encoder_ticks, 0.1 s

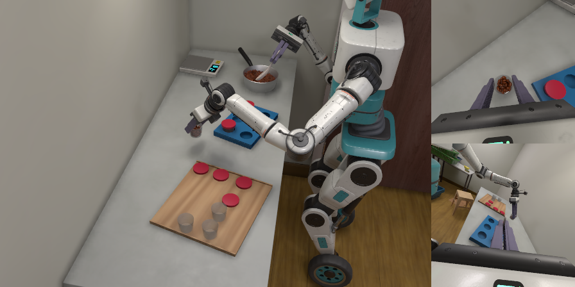R joints 9 10 13 130 -93 95 116, 382 -80 224, 23 95 -23, 91 -12 40, 3. L joints 48 52 -39 92 -113 70 -5, 612 295 98, 50 -28 -82, -50 -86 -1, 51. Torso joints 360. Base. Camera 186 1555 1091, 20 -75 -63, -96 -27 1
2150,2167,2195,3522,993,3127,3372,3,2593,2636,1605,3092,768,2843,1990,51,360,0,0,2048

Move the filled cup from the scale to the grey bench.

2150,2167,2195,3523,993,3127,3372,0,2554,2696,1632,3084,941,2858,1727,49,360,0,0,2048
